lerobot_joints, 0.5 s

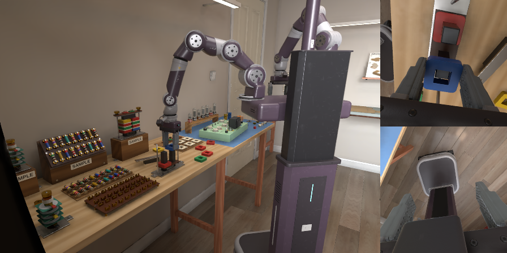R joints -17 4 20 122 0 34 17, 334 -101 303, 0 0 -100, 0 -100 0, 94. L joints 90 47 17 99 0 17 -136, 60 578 117, 0 0 -100, 72 70 0, 51. Torso joints 820. Base. Camera -1019 647 498, 96 -15 -26, -15 -99 0
{"right_j1.pos": -17.3, "right_j2.pos": 4.3, "right_j3.pos": 19.7, "right_j4.pos": 122.2, "right_j5.pos": 0.0, "right_j6.pos": 33.9, "right_j7.pos": 17.3, "right_grip.pos": 100, "left_j1.pos": 90.0, "left_j2.pos": 46.9, "left_j3.pos": 17.0, "left_j4.pos": 99.1, "left_j5.pos": 0.0, "left_j6.pos": 16.8, "left_j7.pos": -135.8, "left_grip.pos": 55, "t1.pos": 819.7, "forward.pos": 0.0, "left.pos": 0.0, "turn_left.pos": 0.0}

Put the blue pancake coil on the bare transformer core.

{"right_j1.pos": -17.3, "right_j2.pos": 4.3, "right_j3.pos": 19.7, "right_j4.pos": 122.2, "right_j5.pos": 0.1, "right_j6.pos": 33.8, "right_j7.pos": 17.2, "right_grip.pos": 100, "left_j1.pos": 89.9, "left_j2.pos": 55.5, "left_j3.pos": 18.7, "left_j4.pos": 93.1, "left_j5.pos": -0.5, "left_j6.pos": 12.5, "left_j7.pos": -135.2, "left_grip.pos": 44, "t1.pos": 819.7, "forward.pos": 0.0, "left.pos": 0.0, "turn_left.pos": 0.0}
